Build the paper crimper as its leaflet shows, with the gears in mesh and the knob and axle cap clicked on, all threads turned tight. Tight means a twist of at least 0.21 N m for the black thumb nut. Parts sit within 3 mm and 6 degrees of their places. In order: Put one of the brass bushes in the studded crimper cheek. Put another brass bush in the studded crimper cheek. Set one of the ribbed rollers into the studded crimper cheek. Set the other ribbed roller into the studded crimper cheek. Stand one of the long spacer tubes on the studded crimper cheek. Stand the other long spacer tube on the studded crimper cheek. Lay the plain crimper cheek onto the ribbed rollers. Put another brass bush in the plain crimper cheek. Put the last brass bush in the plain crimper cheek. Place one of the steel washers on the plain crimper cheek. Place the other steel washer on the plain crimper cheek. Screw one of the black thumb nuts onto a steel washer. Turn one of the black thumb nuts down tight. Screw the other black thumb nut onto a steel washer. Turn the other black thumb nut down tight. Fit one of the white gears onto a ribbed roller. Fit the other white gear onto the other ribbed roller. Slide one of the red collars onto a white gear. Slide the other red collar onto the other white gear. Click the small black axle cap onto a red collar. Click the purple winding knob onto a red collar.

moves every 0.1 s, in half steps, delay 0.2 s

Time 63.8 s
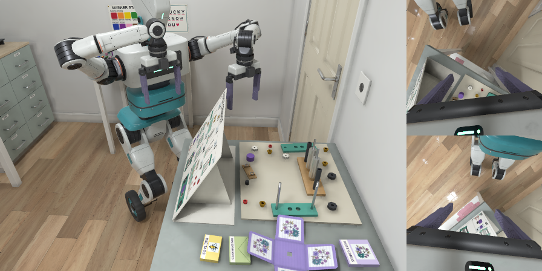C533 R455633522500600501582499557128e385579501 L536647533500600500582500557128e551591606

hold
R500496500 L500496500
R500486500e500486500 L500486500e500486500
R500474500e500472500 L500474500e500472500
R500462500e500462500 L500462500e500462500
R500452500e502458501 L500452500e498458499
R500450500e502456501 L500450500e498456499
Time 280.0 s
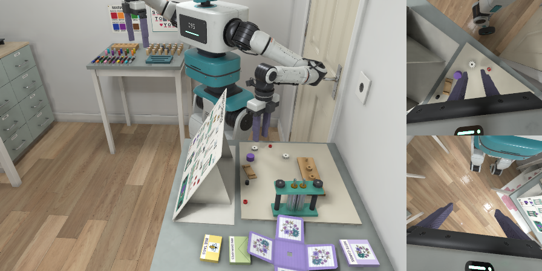C533 R424596583501600500560499420128e400543653 L550667497500600500578500563040e607619543

hold
hold
L497492501
L495488506
L488512512
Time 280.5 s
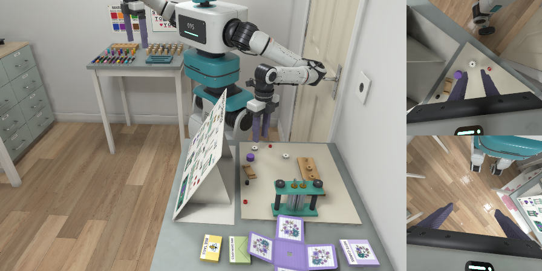C533 R424596583501600500560499420128e400543653 L550667498500600500577500563040e607619542

L481542515
L482550513
L486540511500498500500
L492524507
L496512503
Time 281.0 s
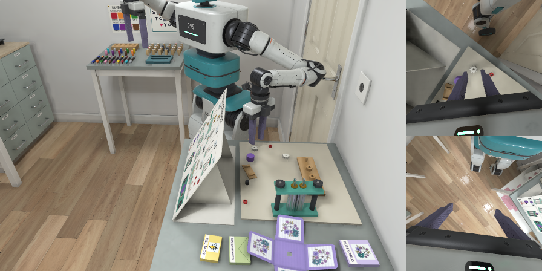C533 R425596583501600500560499420128e400543653 L546674501500600500577500563040e607620543

hold
hold
hold
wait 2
L501510498
L502520496
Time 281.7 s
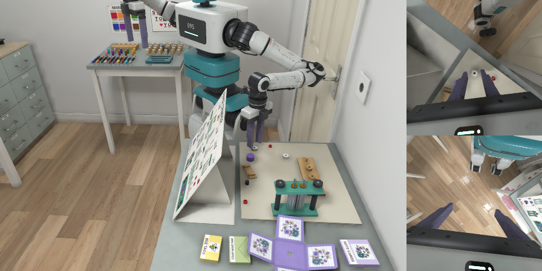C533 R425596583501600500560499420128e400543653 L545676501500600500577500564040e607620543

L501524498
L502522501
L500514500
L500506500
hold
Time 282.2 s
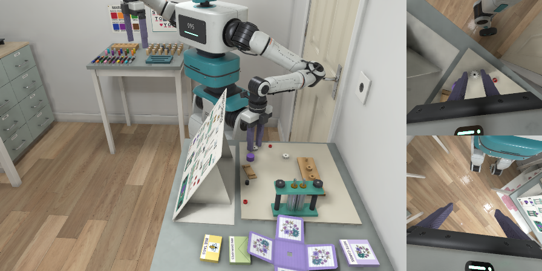C533 R425596583501600500560499420128e400543653 L546681501500600500577500564040e607620544

hold
L500500500500502500482
hold
L500500500500500500500
hold
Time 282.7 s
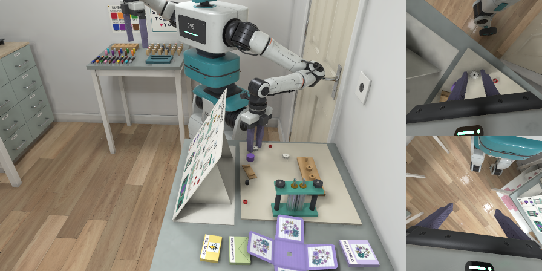C533 R425596583501600500560499420128e400543653 L546682501500600500578500563032e607620544

hold
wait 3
L501480494500498500500
L504460484500494500500
L511446461500484500500
L519440436500474500500
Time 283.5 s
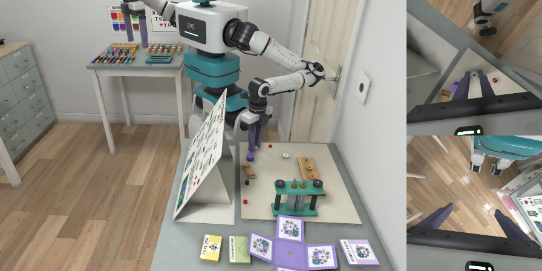C533 R425596583501600500560499420128e400543653 L546679500500600500577500564027e607620543

L522440419500470500500
L523444413500466500500
L525448410501464498500
L526450408499464497500e491460437
L527454406498464499500e490452439
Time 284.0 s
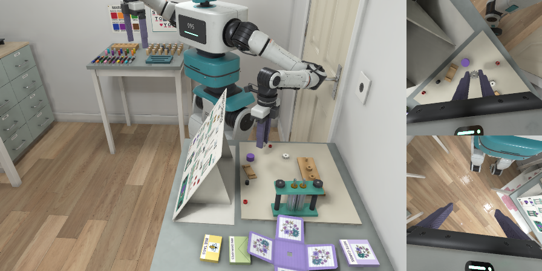C533 R425596583501600500560499420128e400543653 L552662478499600501554500584027e603617528

L527456406498464499500e486460444
L525456405498464499500e480464446
L525458405498464499500
L527460406498464499500
L527460406496464498500
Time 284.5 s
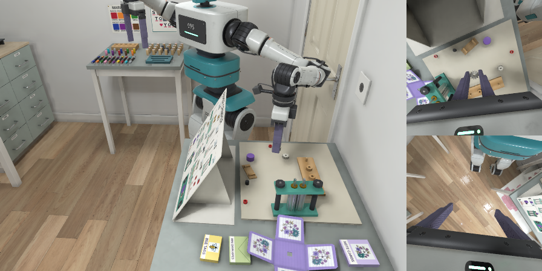C533 R425596583501600500560499420128e400543653 L558651455499600501526499597027e598605512

L527462404496464498500
L527464404496464498500
L525466410497466496500
L523470418497470496500
L518476437496476498500
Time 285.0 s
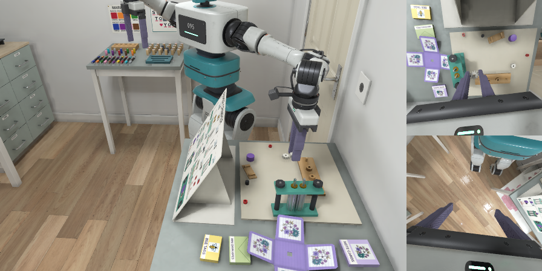C533 R425596583501600500560499420128e400543653 L565640430499600501492499600027e587589497

L512484457496484498500
L510494476498492499500
L505500489
L502502496
hold
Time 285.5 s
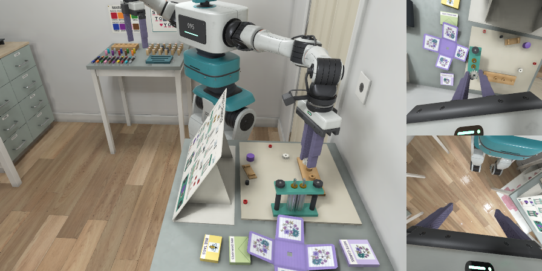C533 R424596583501600500560499420128e400543653 L569635417499600500476500597027e579579491

hold
hold
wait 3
L498520499
L497540501
L497550501
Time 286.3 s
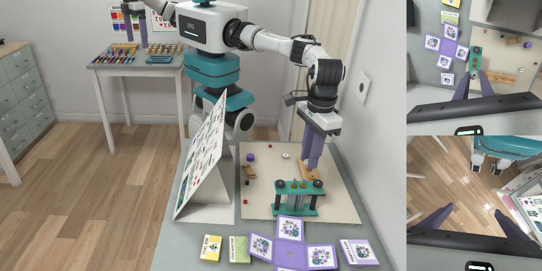C533 R425596583501600500560499420128e400543653 L569637417500600500476500597027e579579491

L497548501
L498534499
L498522499
L498516499
L500518500
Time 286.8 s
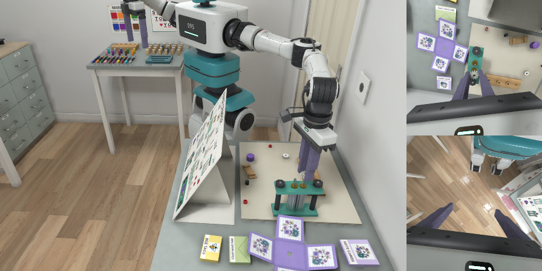C533 R425596583501600500560499420128e400543653 L568648417500600500476500597027e580582492

L500522500
L500526500
L501526498
L500522500
L500512500
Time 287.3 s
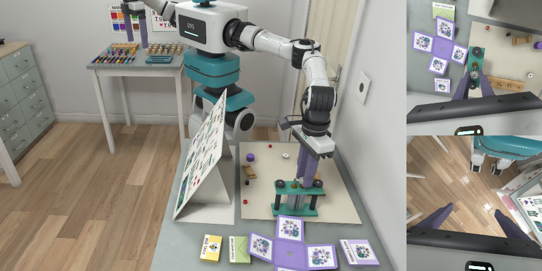C533 R425596583501600500560499420128e400543653 L568654417500600500476500597027e580582491

hold
hold
L500500500500500500510
hold
hold
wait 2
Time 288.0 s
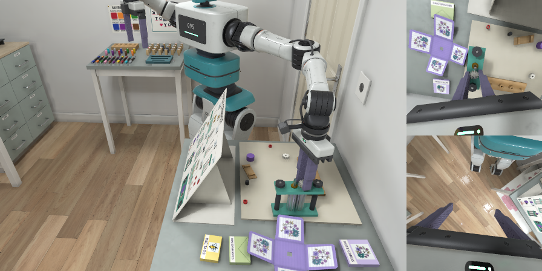C533 R425596583501600500560499420128e400543653 L568655417499600500476500597037e580583492

hold
L500496500
L499478502
L501460507
L502454523500498500500
L504460542501494498500
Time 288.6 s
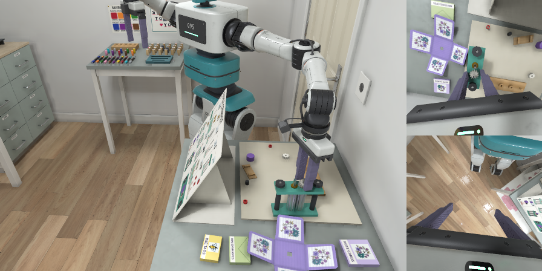C533 R425596583501600500560499420128e400543653 L568652418500600500476500597037e581583492

L506478565503490499500
L508500587502486501503
L511520599500484500500
L510534601501484498500e547574572
L508544600503484499500e545554576
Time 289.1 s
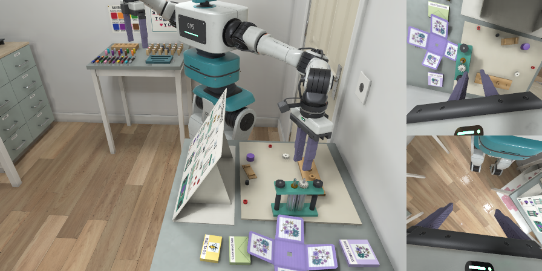C533 R424596583501600500560499420128e400543653 L569646434499600499468501595037e594601505

L508550600504484500500e539550579
L509554598504486502500e531550582
L508556596504486502500
L508560596502486501500
L507560593502486501500
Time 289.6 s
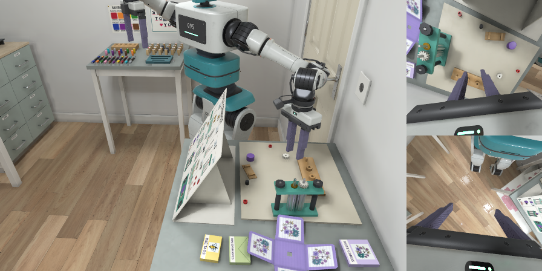C533 R425596583501600500560500420128e400543653 L572658460500600499455501589040e603616528

L508558587502488501500
L506554577503488499500
L505542558503492499500
L504528538502494501500
L503514521
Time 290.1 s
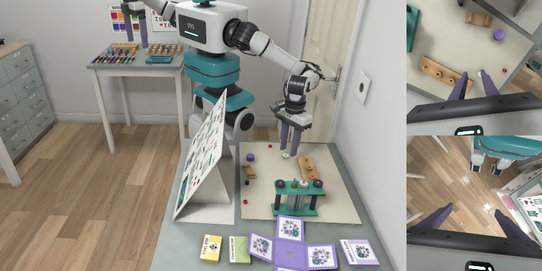C533 R425596583501600500560499420128e400543653 L574674484500600499444501583040e605624550

L500506509
L499502502
L500502500
hold
hold
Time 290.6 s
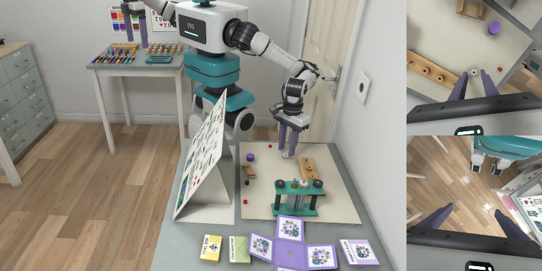C533 R425596583501600500560499420128e400543653 L574676487500600500443500582040e605624554

hold
L500510500
L498520499
L499524497
L501524498
L500516500
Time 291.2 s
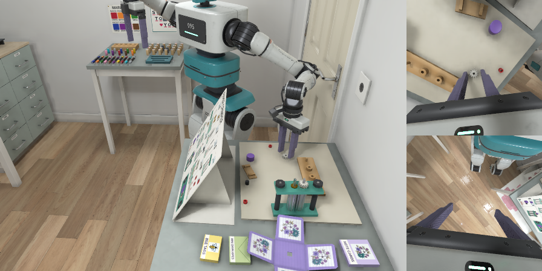C533 R425596583501600500560499420128e400543653 L574681487500600500443500582040e605625554

hold
L500502500
L500500500500500500482
hold
hold
hold
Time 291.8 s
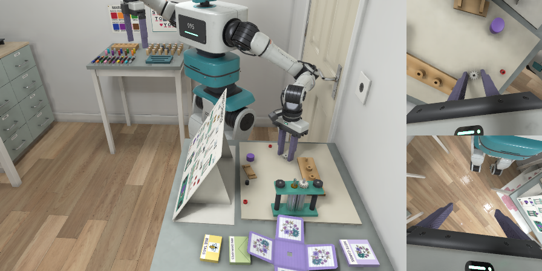C533 R425596583501600500560499420128e400543653 L574682487500600500443500582040e605626554

hold
hold
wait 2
L500480496
L498460486500504500500
L494444463502510501500
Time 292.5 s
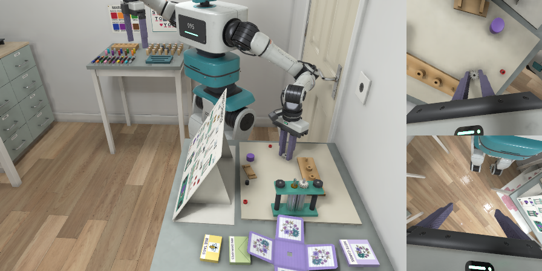C533 R425596583501600500560499420128e400543653 L574679486500600500443500582027e605625554

L489436441502514501500
L485434426500518500500
L486438420498522499500
L484442416498524499500
L485444414500522500500
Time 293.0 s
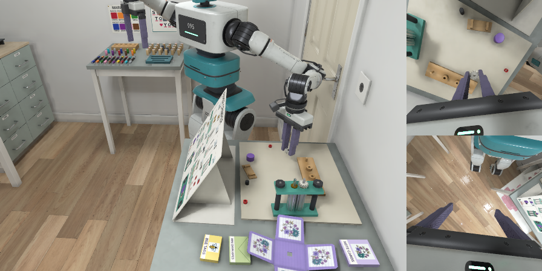C533 R425596583501600500560499420128e400543653 L571664470500600500455499589027e605618534

L484448412500522500500
L484450412498524499500
L485450410496524498500
L485452410497524501500
L485454410497524501500
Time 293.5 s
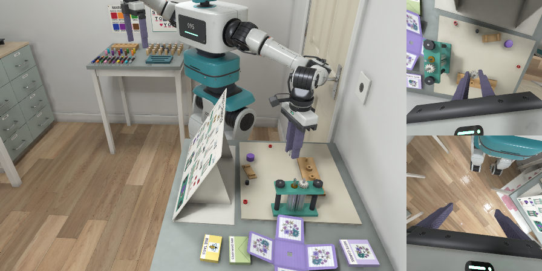C533 R425596583500600500560499420128e400543653 L567649446500600501476499597027e598604511

L485454410498524499500
L485458414498522499500
L485464421496520498500
L489474441496514498500
L495484462498510499500
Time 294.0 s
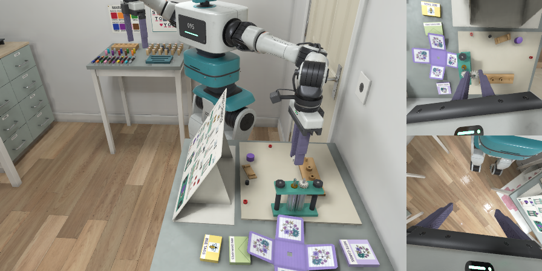C533 R424596583500600500560499420128e400543653 L563637423500600501497499600027e583584494

L499494479
L500498491
hold
hold
hold
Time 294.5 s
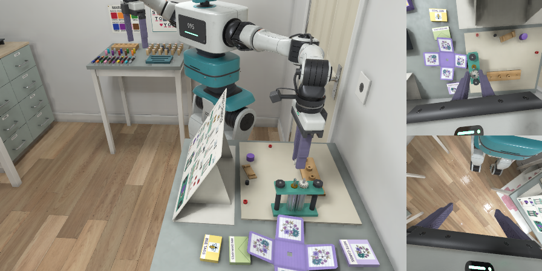C533 R425596583501600500560499420128e400543653 L562635418500600500501500600027e577578490

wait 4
L498520499
L498540499
L498550499499500502500
L498546499
L498534499
L500524500
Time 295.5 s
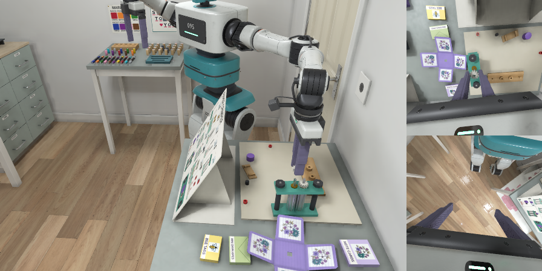C533 R425596583501600500560499420128e400543653 L561643417500600500501500600027e578580491

L500518500
L500518500
L500522500
L500526500
L500524500
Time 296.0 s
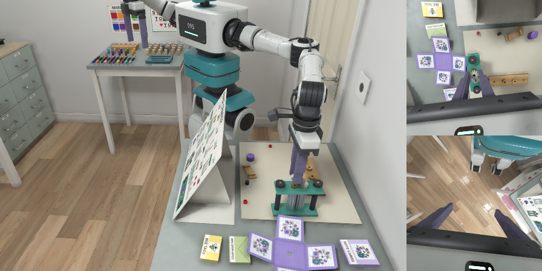C533 R425596583501600500560499420128e400543653 L561651417499600500501500600027e578581491

Re501500498 L500522500e496494498
L500512500
hold
hold
hold
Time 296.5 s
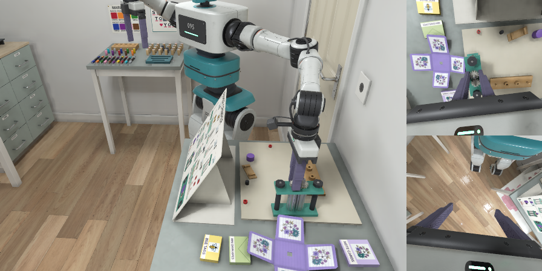C533 R424596583501600500560499420128e400543653 L561655417499600500501500600027e578581491

L500502500500500500510
hold
L500500500
hold
hold
hold
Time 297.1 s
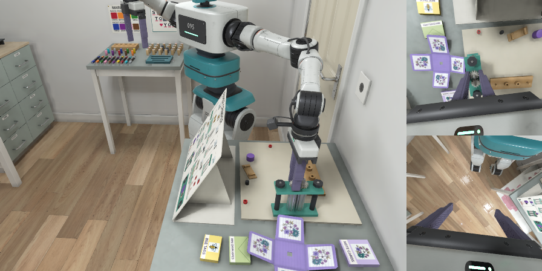C533 R425596583501600500560499420128e400543653 L561655417499600500501500600037e578581491

L500496500
L500478500
L500460504
L499456520
L501464543501502498500
L502482572
